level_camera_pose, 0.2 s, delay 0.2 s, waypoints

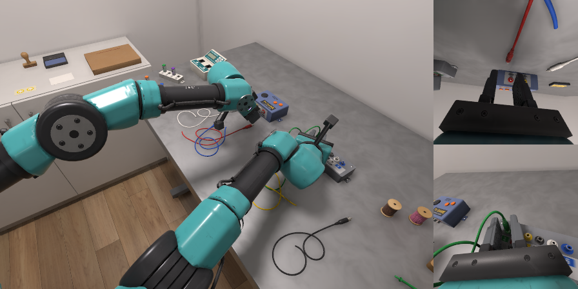R 297 509 523, 51 27 82, 85 0 -53, 20. L 112 511 637, 48 84 26, -49 0 87, 31. Camera 567, 0 72 70, 100 0 0
R574627381551527582585500447020 L528628409548584526451500587031

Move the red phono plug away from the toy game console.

L528634410548584525453500588019
